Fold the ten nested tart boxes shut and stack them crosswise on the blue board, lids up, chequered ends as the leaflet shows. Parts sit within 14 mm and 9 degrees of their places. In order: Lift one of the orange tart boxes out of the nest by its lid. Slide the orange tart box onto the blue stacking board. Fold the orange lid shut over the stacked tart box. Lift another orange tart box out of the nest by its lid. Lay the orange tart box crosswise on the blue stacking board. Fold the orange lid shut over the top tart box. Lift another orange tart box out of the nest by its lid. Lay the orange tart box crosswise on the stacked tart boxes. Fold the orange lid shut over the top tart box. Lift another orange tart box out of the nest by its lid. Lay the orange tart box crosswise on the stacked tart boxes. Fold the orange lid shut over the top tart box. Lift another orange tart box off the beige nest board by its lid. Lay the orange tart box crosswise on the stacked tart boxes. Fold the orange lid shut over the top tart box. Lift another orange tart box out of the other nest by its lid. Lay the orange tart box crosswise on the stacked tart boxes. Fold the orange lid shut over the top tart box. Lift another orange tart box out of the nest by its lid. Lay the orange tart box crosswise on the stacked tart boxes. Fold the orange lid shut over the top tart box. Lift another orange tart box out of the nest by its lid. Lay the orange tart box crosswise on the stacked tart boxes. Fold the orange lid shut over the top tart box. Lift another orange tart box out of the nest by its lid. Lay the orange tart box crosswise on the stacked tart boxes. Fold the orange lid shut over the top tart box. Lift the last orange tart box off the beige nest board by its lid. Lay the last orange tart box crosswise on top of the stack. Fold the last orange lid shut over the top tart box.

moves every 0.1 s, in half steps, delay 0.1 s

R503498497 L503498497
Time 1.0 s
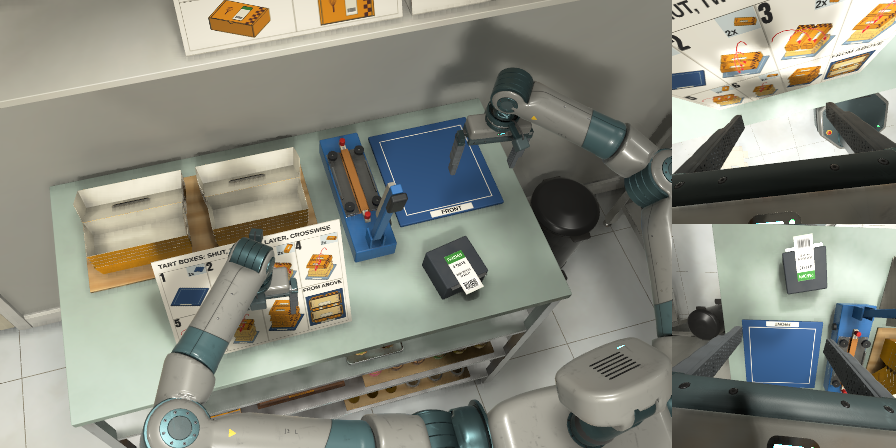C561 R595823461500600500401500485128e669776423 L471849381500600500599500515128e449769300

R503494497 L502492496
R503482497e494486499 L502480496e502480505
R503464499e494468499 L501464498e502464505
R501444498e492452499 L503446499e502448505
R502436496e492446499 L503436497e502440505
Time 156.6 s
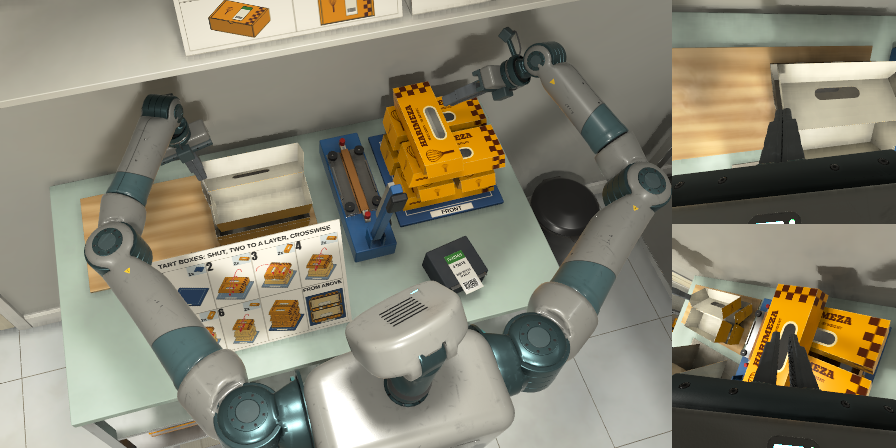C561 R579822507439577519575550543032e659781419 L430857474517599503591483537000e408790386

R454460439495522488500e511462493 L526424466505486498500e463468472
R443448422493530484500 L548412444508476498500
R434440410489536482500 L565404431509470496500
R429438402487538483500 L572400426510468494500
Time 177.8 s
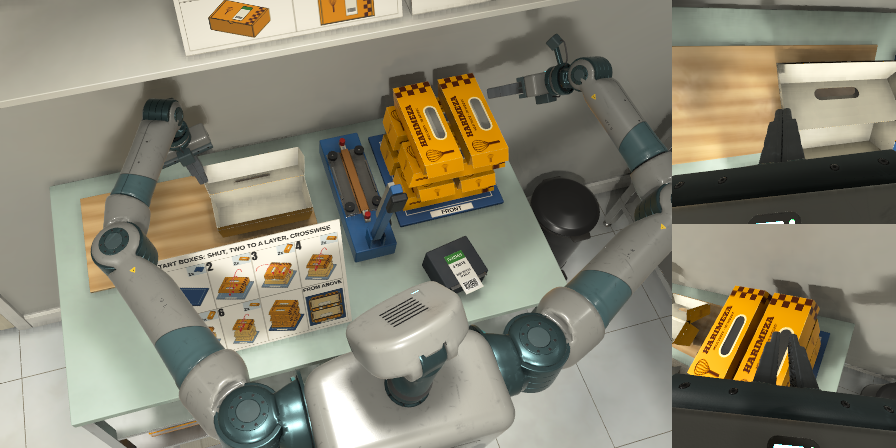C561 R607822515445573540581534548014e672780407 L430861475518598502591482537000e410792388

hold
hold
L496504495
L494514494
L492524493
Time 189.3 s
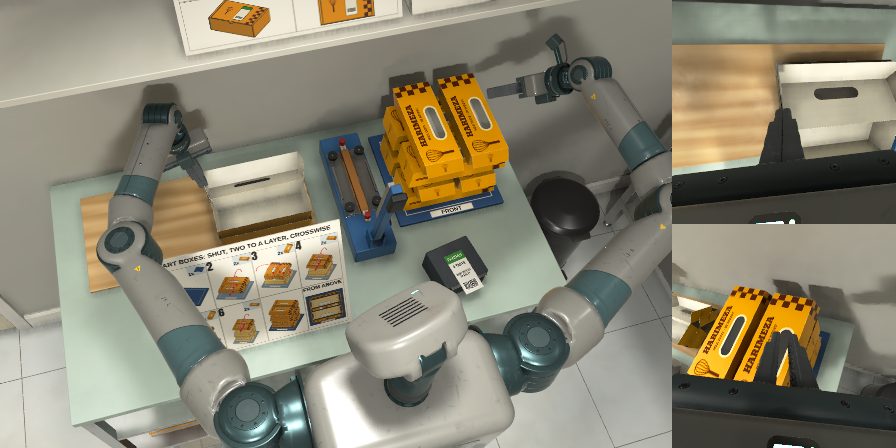C561 R607822515445573540581534548014e672780407 L429864475519598500591482538000e412792389

L505474498
hold
hold
hold
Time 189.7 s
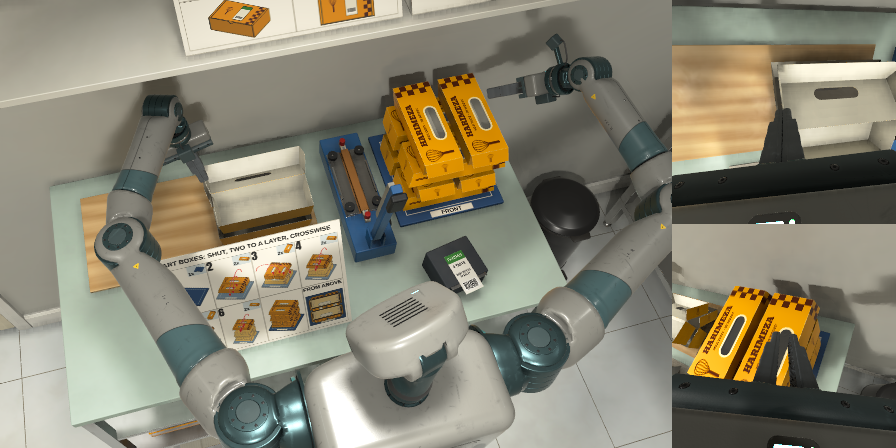C561 R607822515445573540581534548014e672780407 L430860475519598500591482538000e412791389

hold
hold
R483486481497506498520 L502474492500498500500
R464476466493512496500 L508450486503496499500
R442460444489520491500 L527424469505488498500
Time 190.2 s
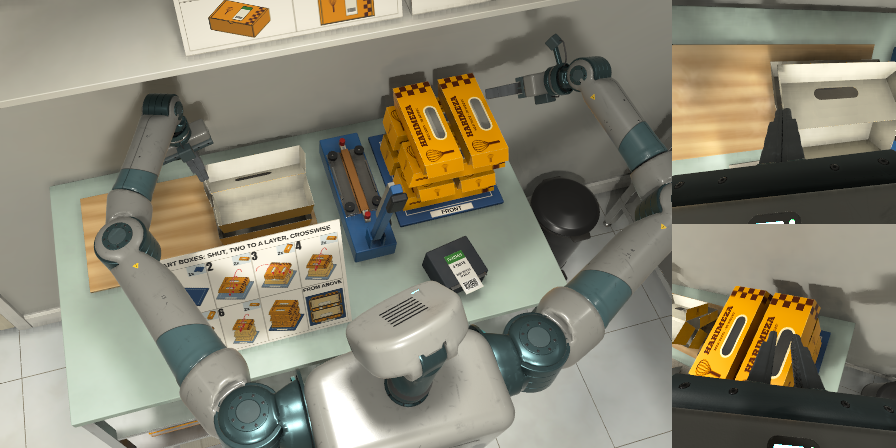C561 R605821513447574540582534546034e672780406 L431857475519598500591482539000e411789389

R426450428485526489500 L547412449507480499500
R413442414484532488500 L563404434510474499500e436468447
R406440410482534487500 L571400428510470499500
R405438407479534488500 L574394430511470497500
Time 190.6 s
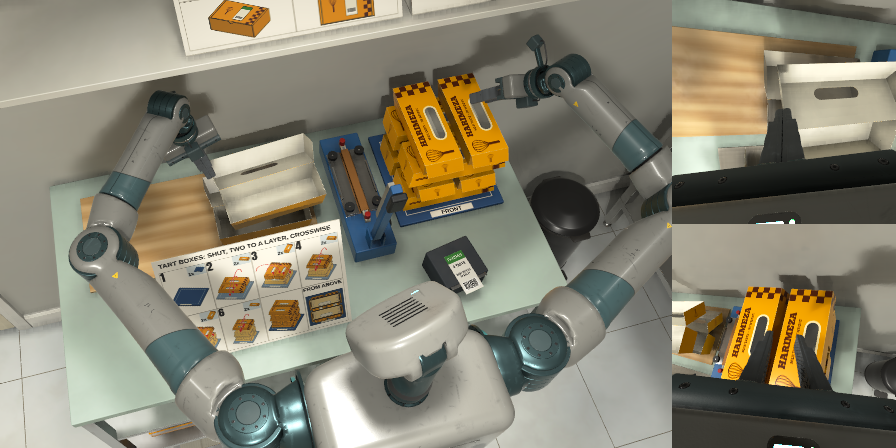C561 R593813501458581541590532529034e672774406 L439843467518598508585481549000e400784380

R406438410478534490500 L578392432509470496500
R404436409478534490500 L575386437507470495500
R405436407477536492500 L573384440503468495500
R404434406477536492500 L573378445501468494500e504438505
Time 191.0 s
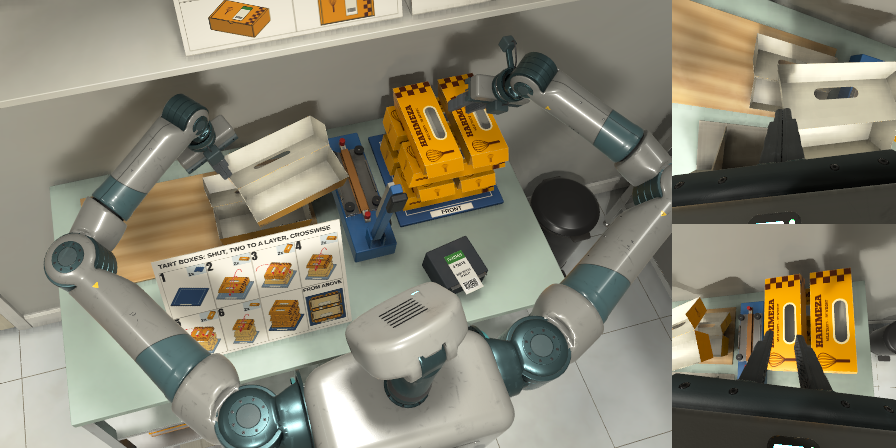C561 R577803487471588538595529507034e665767414 L452825457517597516575477561000e395778375

R402434405476536493500 L571378448497468494500
R398436408475534495500 L572374451494470494500
R397438410475534495500e396430558 L572376451491470495500
R395442410474534497500e389430554 L572376451489470496500
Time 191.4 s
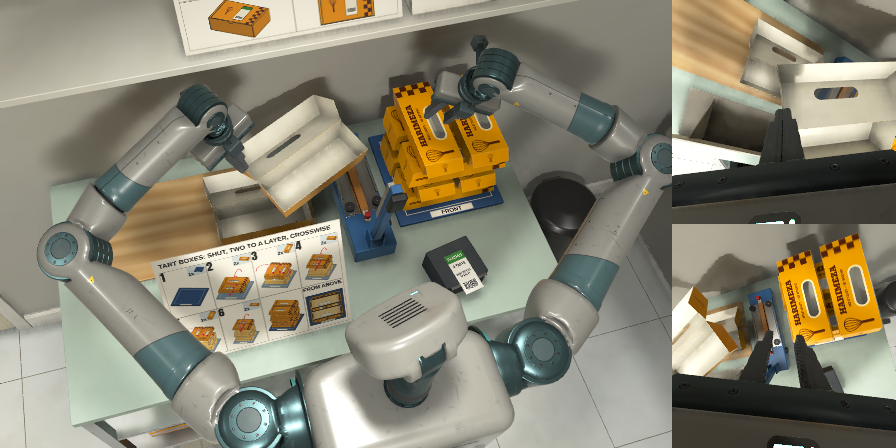C561 R561793472480593531595526485034e651757423 L463806449516597517563476574000e398766377

R390444410474536497500e383428549 L571382453486468497500
R385450412473536499500 L563396458485472498500
R381458414473536499500 L552416465487476499500
R376468418474536501500 L532446477
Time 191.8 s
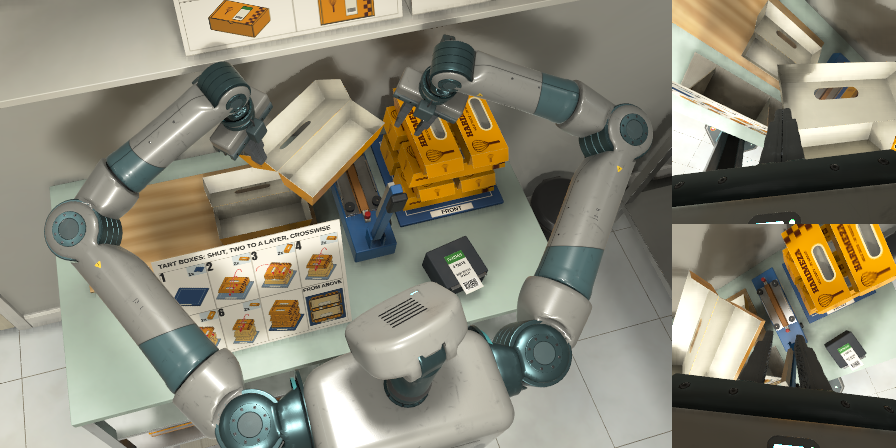C561 R543785458487597521590520463034e632746430 L474788442515598512549482585000e405755382

R376478423474534501500
R390488435477530503500 L506490494498498499500
R410494449482524504500
R442498465
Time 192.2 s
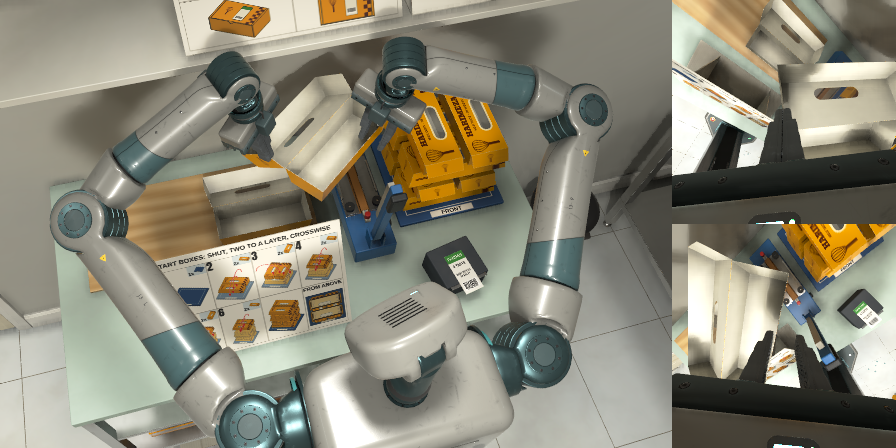C561 R525782448489599510582515445034e614740434 L475785441515598511547484587000e407752383

hold
R492498491497502501500
hold
hold
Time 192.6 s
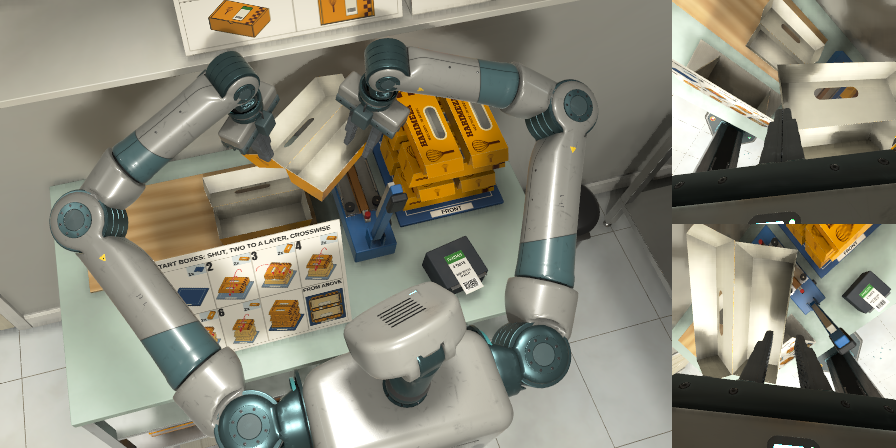C561 R521782445489599508580514442034e610740435 L476785441515598510547484587000e407752383

R501500498 L499498497
hold
hold
R504500498
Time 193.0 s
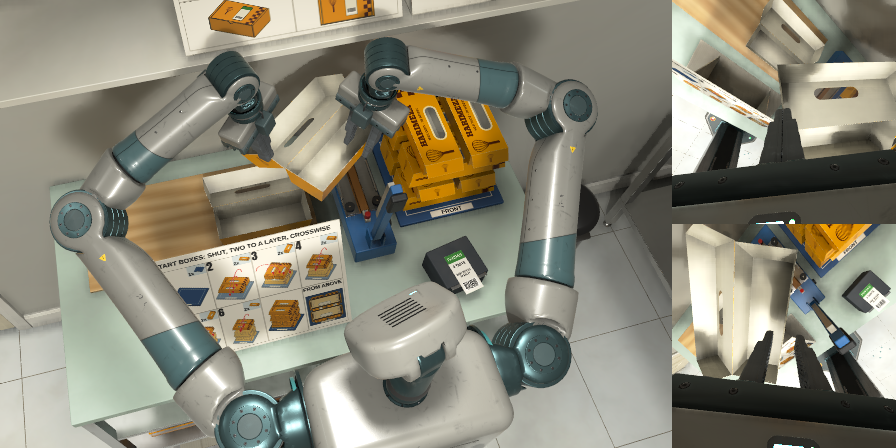C561 R521782446489599508580514442034e610740435 L475785441515598510547484587000e407752383

hold
R504500498
hold
hold
R498514499 L501498498
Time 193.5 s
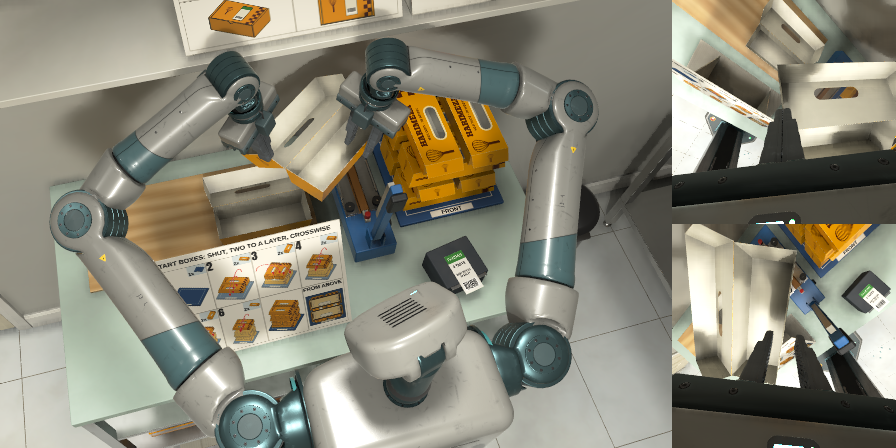C561 R522783446488599508580514442034e610740435 L476785441515598510547484587000e407752383

R496530500501502498500 L503498499
R493546501
R493552501500500496500
R493548501
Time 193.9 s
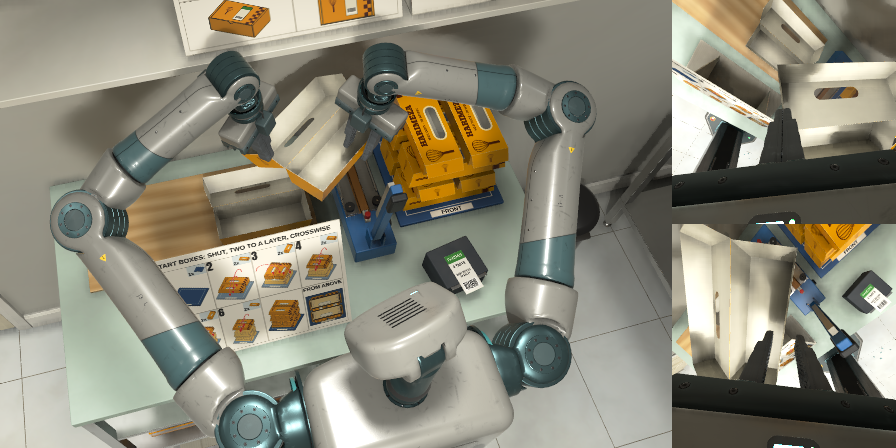C561 R521788446489599508580513442034e610743436 L476785441515598510547484587000e407752383

R496540500
R498526499
hold
hold
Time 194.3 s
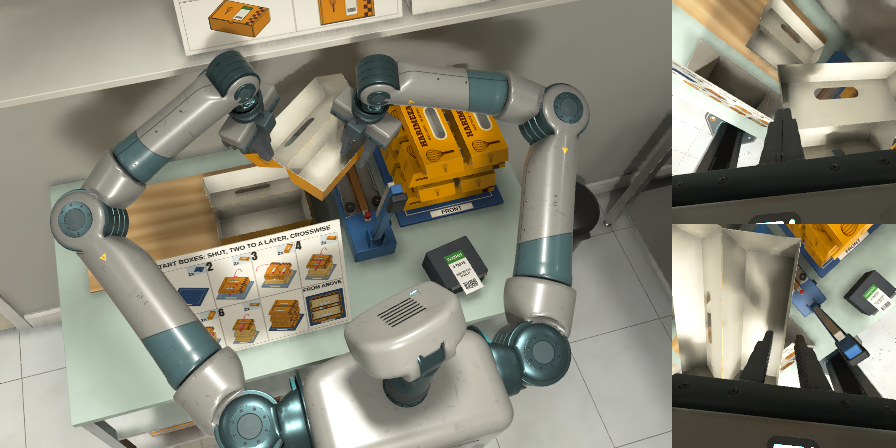C561 R520794446491599508581512442034e609746437 L476785441515598510547484587000e407752383

R502500497
R500500496502500501466
hold
R501498498
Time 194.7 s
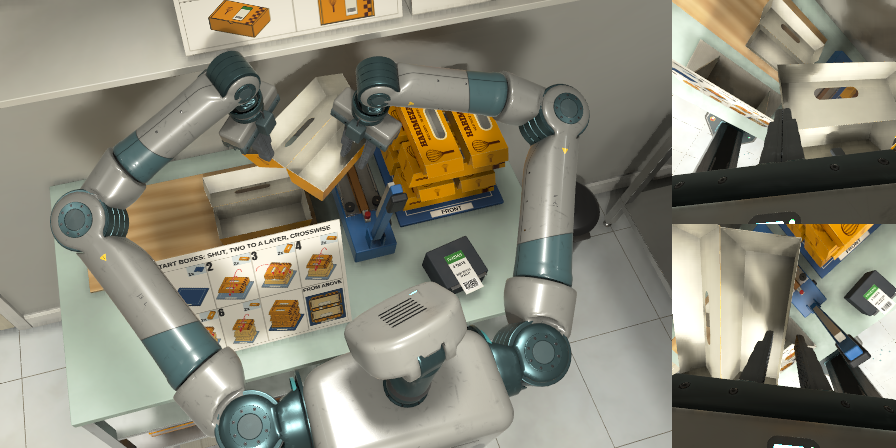C561 R520794446491599508580513442016e609746437 L476785441515598510547484587000e407752383

hold
L501496498500500500522
R502498497
hold
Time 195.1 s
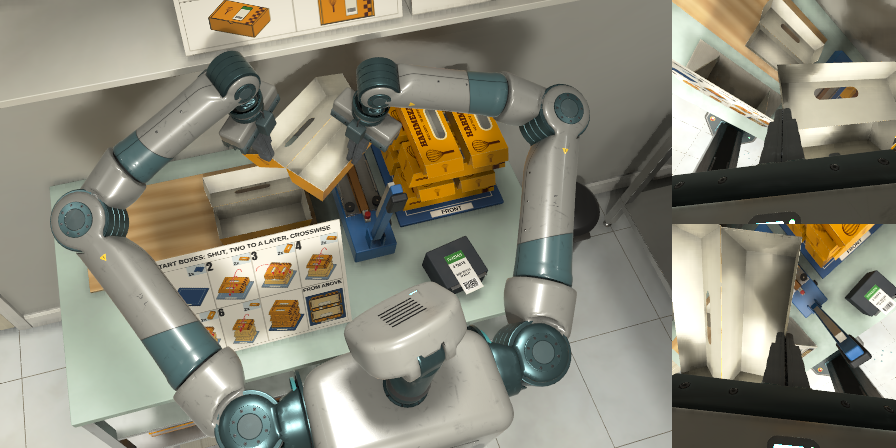C561 R520794446490599509580513442001e609746437 L476785441515598510547484587022e407752383

L502498497
L499498493
L488490481501500498500
L475486467502500497500e469490469
